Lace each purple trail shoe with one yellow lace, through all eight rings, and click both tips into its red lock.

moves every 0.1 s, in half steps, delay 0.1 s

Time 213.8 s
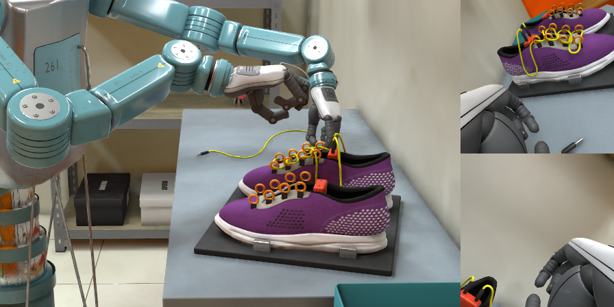C518 R534585577560579512579443479004t517533607i518561608m507543574e434576525 L553625647481598491459500591007t518469607i518437608m507456574e490567699

L500524500
L500508500
hold
hold
hold
L495508495
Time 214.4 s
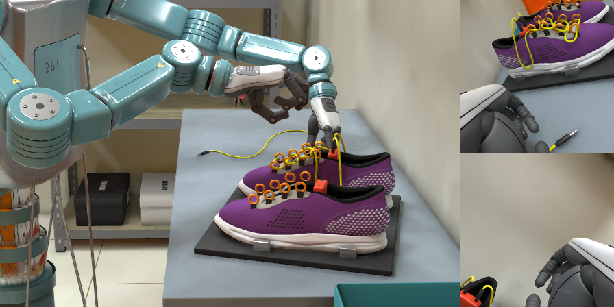C518 R533585577561579512579442479004t517533607i518561608m507543574e434576525 L553628647481598491459500591007t518469607i518437608m507456574e490568697

L488518493
L481528490
L479532489
L483530490
L493524496
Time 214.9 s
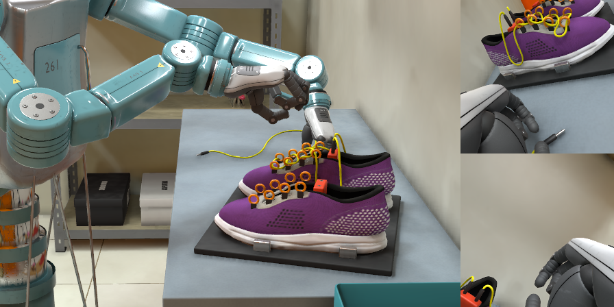C518 R533585577560579512579443479004t517533607i518561608m507543574e434576525 L549634645481598492459500591007t518469607i518437608m507456574e488572699

L498516499
L500510500
hold
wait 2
Lt500496500i501505500
L500502500
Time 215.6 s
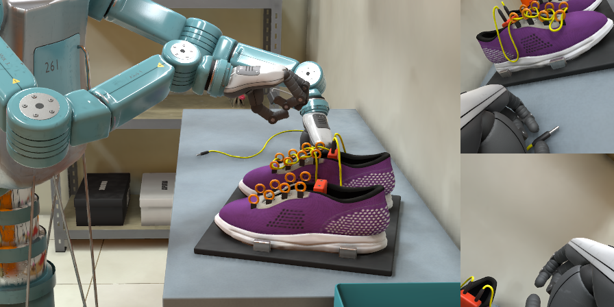C518 R533585577561579512579442479004t517533607i518561608m507543574e434576525 L549637644481598491459500591007t518469606i518437608m507456574e487573698

Li500505500
Lt500498500i500505500e502494501
Li500505500
Lt500498500i501505500
Lt499497500i500502500
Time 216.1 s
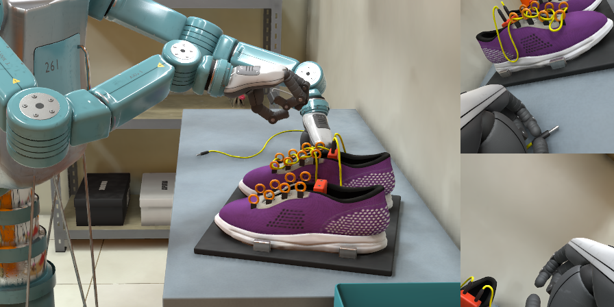C518 R533585577561579512579442479004t517533607i518561608m507543574e434576525 L549637644481598492459500591000t518464606i519445608m507456574e487573698

L498502500t500500499i500501499
Lt500499498i500502498m500500498
Lm500500497
L500496500t500497499i500503499m500500497
L500490500m500500497
